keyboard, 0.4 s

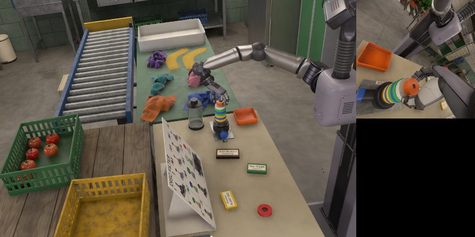R 115 917 1463, 0 100 0, 86 0 -51, 45, tips 13 11 105, 21 68 105, 5 68 106, -9 34 55. Base. Camera 1093, -6 56 83, 99 10 0

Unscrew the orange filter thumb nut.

> e47 index -1 0 0 ring 0 0 1
